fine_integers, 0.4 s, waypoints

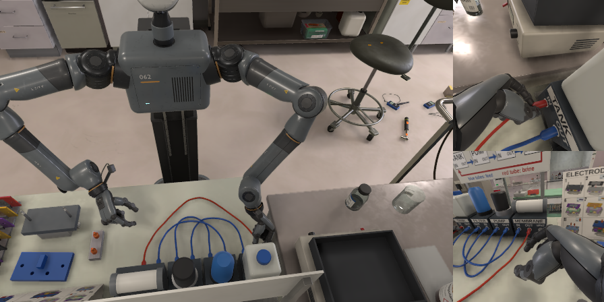R 412 -170 953, 6 67 -74, 100 -10 -1, 19, tips 26 20 124, 26 72 125, 6 40 65, -13 38 59. L 552 269 901, 57 -37 -73, -1 -90 44, 0, tips 29 -34 125, 24 -57 122, 6 -40 65, -13 -38 59. Base. Camera 918 38 1937, -61 14 -78, 15 99 6
41154,-16956,95281,-18874,-17059,-7278,1947,2571,2008,12368,2579,7186,12481,560,4024,6462,-1304,3765,5884,55160,26922,90124,25710,1776,8070,0,2890,-3384,12475,2442,-5666,12244,560,-4000,6488,-1303,-3763,5906,0,0,0

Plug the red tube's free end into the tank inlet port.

41210,-16867,95344,-18787,-17124,-7238,1961,2644,2010,12375,2569,7225,12451,560,4026,6453,-1271,3774,5886,54841,27215,90116,25697,1849,8077,0,2054,-3964,12400,2342,-4466,11849,560,-4002,6479,-1270,-3762,5978,0,0,0
